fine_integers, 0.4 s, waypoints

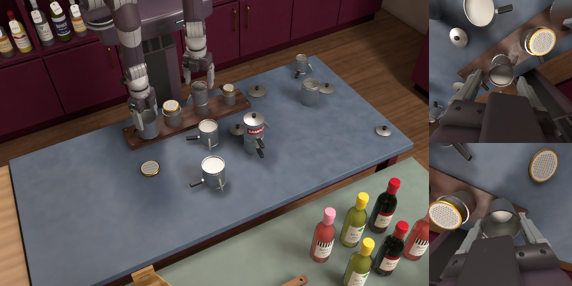R 319 -163 921, 1 0 -100, 57 -82 0, 77. L 293 63 985, 1 -1 -100, -70 -71 0, 79. Base. Camera 1462 -378 1972, -64 26 -73, 43 90 -5
31898,-16311,92055,-29963,-9404,-107,7651,29341,6271,98539,29010,-11891,131,7927,0,0,0

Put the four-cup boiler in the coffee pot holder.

31901,-16307,92062,-29962,-9409,-100,6680,31646,13135,99860,29331,-11274,88,8627,0,-2,0
